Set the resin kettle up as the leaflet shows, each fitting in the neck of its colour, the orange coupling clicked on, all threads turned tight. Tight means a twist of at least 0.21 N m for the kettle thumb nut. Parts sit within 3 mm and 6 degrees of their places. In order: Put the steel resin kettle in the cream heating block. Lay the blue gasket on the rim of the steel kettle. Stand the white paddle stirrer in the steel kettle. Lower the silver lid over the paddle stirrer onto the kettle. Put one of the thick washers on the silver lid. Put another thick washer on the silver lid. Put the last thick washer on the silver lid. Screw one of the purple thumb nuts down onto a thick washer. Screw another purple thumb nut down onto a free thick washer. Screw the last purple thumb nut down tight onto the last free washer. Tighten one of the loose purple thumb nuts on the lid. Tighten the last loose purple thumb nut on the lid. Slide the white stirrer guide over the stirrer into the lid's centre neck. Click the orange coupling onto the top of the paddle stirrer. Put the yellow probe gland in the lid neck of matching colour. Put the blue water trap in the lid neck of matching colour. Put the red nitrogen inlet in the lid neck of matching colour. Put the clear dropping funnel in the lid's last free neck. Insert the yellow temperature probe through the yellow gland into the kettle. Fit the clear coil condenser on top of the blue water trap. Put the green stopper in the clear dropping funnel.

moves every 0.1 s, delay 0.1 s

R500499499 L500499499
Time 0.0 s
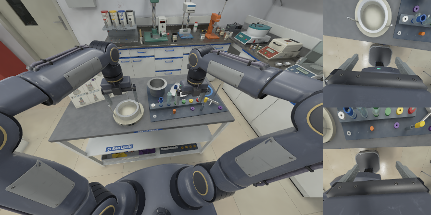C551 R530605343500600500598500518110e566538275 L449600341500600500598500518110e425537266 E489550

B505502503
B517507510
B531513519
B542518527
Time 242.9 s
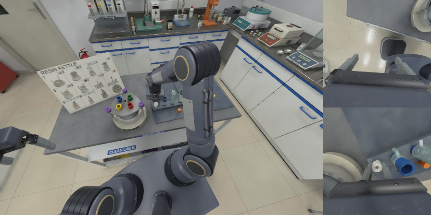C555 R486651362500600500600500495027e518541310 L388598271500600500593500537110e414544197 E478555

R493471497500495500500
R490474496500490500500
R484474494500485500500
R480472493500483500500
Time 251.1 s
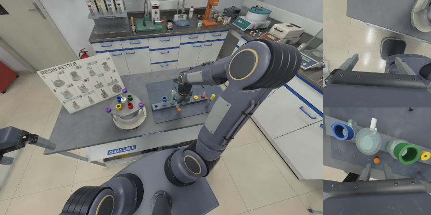C555 R526648355500600500582500557036e546537300 L388598271500600500593500537110e414544198 E478555

hold
hold
R500500500
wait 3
R500508499500501500500
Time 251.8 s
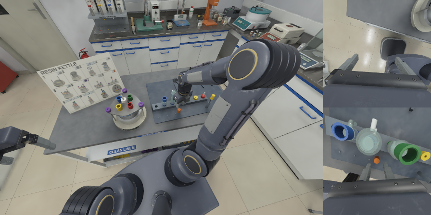C555 R526648355500600500582500557036e546537300 L388598271500600500593500537110e414544197 E478555

R500517498
R500522498
R500524498
R500522499500500500500
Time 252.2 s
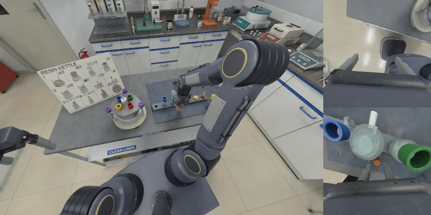C555 R526655355500600500583500556036e542539306 L388598271500600500593500537110e414544197 E478555

R500516500
R501509499
hold
hold
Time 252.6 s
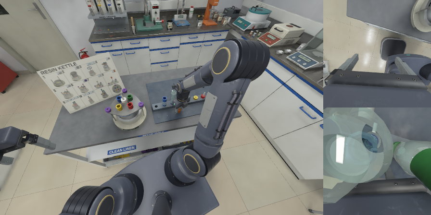C555 R526662355500600500583500556036e540540310 L388598271500600500593500537110e414544197 E478555

R500499500500500500464
hold
hold
hold
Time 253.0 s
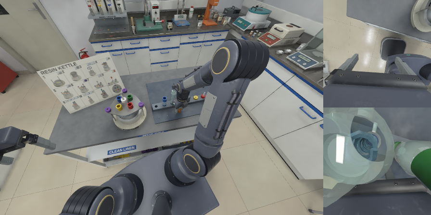C555 R526661355500600500583500556036e540540310 L388598271500600500593500537110e414544197 E478555

hold
hold
hold
hold
R501486499
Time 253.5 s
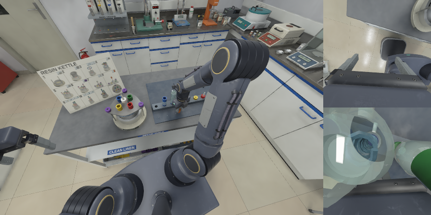C555 R526661355500600500583500556020e540540310 L388598271500600500593500537110e414544197 E478555

R501471499
R500459499
R497453499
R486457498500497500500
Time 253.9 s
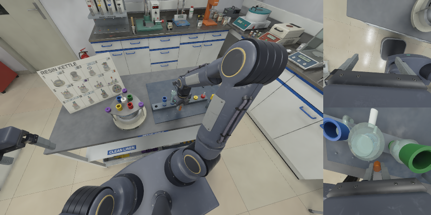C555 R526648355500600500583500556020e547536299 L388598271500600500593500537110e414544197 E478555

R474467497500494500500
R462473497500492500500
R455475496500491500500
R452476495499490500500
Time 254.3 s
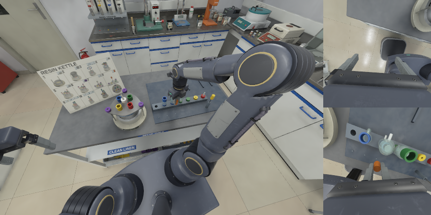C555 R513634354500600500577500564020e546535296 L388598271500600500593500537110e414544198 E478555

R452477495499490500500
R452477496500490500500e479499505
R452477495500490501500e477499504
R452477495500490501500
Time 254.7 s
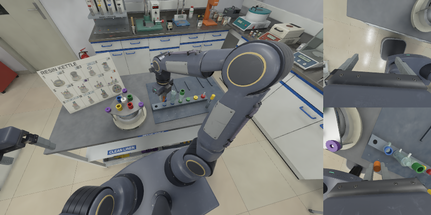C555 R492624352501600500567500574020e537535298 L388598271500600500593500537110e414544197 E478555

R453477496500490500500
R454477496500490500500
R452477495500490501500
R453477495500490501500
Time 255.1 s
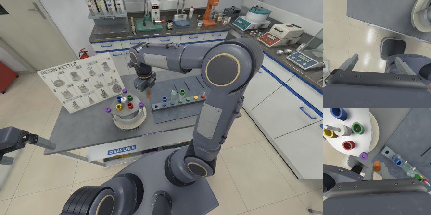C555 R471614351501600499555500584020e526536301 L388598271500600500593500537110e414544197 E478555

R453477496500490500500
R454479496500490500500
R456482495500490500500
R461486496501491501500
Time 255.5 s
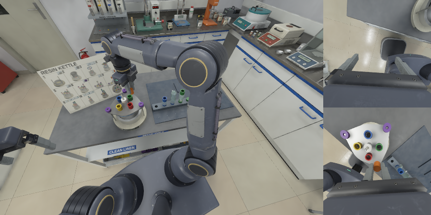C555 R450604350501600499542500591020e512541305 L388598271500600500593500537110e414544197 E478555

R469491497501494501500
R483495498500497501500
hold
hold
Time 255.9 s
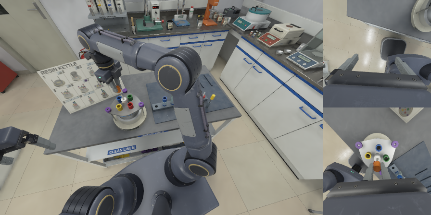C555 R439601349500600500534500594020e505543306 L388598271500600500593500537110e415544197 E478555

hold
hold
hold
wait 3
R505506498
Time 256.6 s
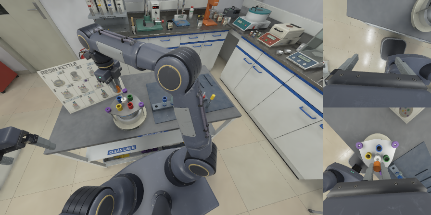C555 R439601349500600500534500594020e505543306 L388598271500600500593500537110e414544197 E478555

R508513497
R508514498
R504511499
R502511500
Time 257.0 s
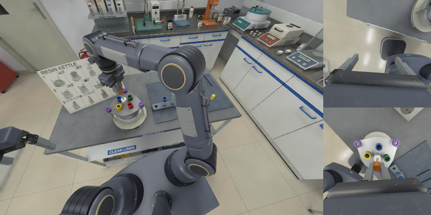C555 R441607348500600500534500594020e507542306 L388598271500600500593500537110e414544197 E478555

R502511499
R502511499
R502513500500500499500
R502511500
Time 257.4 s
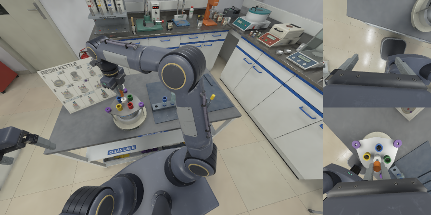C555 R441610348499600500534500594020e507543307 L388599271500600500593500537110e414544198 E478555

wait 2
R502503500
R502500500
R502498500
R502497499
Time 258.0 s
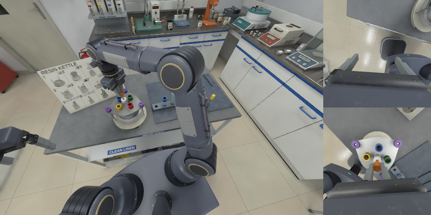C555 R441610348500600500534500594020e507543307 L388598271500600500593500537110e414544198 E478555

R502497499
hold
R501500499
R501502499
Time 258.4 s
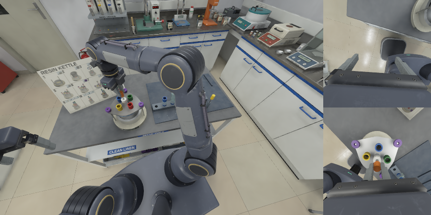C555 R441610348501600500534500594020e507543306 L388598271500600500593500537110e414544197 E478555

hold
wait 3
R502501500500500500512
hold
hold
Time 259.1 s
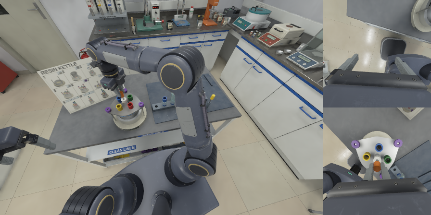C555 R441610348501600500534500594021e507543307 L388598271500600500593500537110e414544198 E478555

hold
hold
hold
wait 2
R501485499
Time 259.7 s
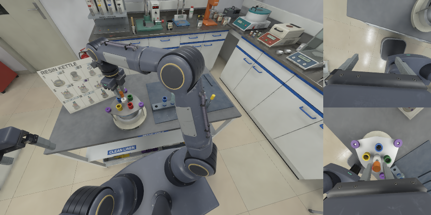C555 R441611348501600500534500594032e507543306 L388598271500600500593500537110e414544197 E478555

R502473499500500500512
R507471500
R514478503500501500500
R527490507500504500500
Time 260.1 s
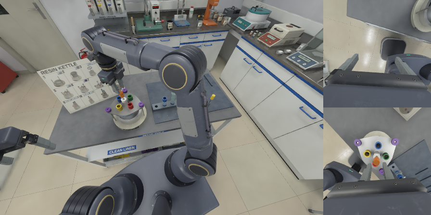C555 R444600349501600500535500594032e509542306 L388598271500600500593500537110e414544197 E478555

R538503511500508500500
R546510513500509501500
R551513513501510501500
R552513513500509500500
